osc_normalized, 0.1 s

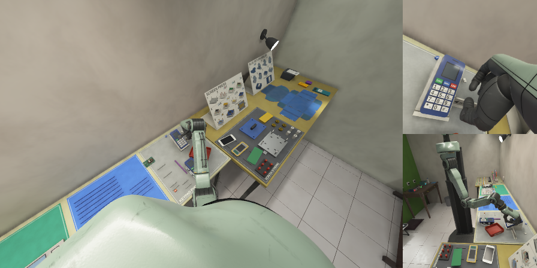R 457 491 82, 3 6 -100, 38 92 7, 8, tips 22 37 129, 24 75 131, 8 52 90, -13 49 80. Base. Head 40 52. Camera 88 49 805, 47 40 -78, 64 -76 0

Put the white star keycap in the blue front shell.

[0.035, 0.073, -0.022, 0.000, 0.002, 0.117, 0.85, 0.000, 0.000, 0.000, 0.000, 0.000, 0.000, 0.000, 0.000, 0.000, 0.000, 0.000, 0.000, 0.000, 0.000, 0.000, 0.000, 0.000]
